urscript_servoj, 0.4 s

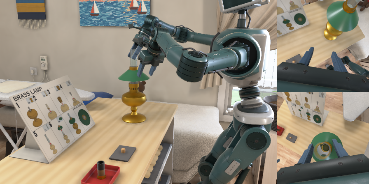R joints 97 20 -77 86 -101 79 31, 561 8 359, 43 31 -85, 59 -81 0, 60. L joints 86 65 -69 125 -92 77 21, 438 192 309, 39 -32 -86, -64 -77 0, 56. Torso joints 416. Base. Camera 117 1373 566, 28 -92 -27, -96 -29 0
servoj([1.6909, 0.3431, -1.3371, 1.5030, -1.7619, 1.3776, 0.5432]) # right
rq_move(117) # right
servoj([1.5012, 1.1320, -1.2057, 2.1830, -1.6133, 1.3373, 0.3684]) # left
rq_move(125) # left
set_torso([0.416])
set_base([0.000, 0.000, 0.0000])

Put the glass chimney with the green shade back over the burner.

servoj([1.6996, 0.3513, -1.3306, 1.5166, -1.7538, 1.3888, 0.5488]) # right
rq_move(101) # right
